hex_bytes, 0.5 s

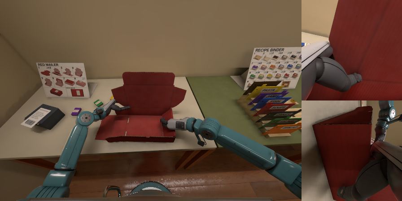R 105 526 317, -14 71 69, -99 -11 -8, 45, tips 15 17 125, 21 78 125, 5 77 125. L -132 482 385, 88 45 13, 12 6 -99, 0, tips 20 -42 122, 21 -53 126, 4 -53 125. Base. Head 0 48. Camera 566, 0 74 67, 100 0 0

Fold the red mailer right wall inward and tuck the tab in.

87C81C8A27E07197E88B6800800800800800800800800800800800800800800800FFF800800800800800800800800800800800800800800
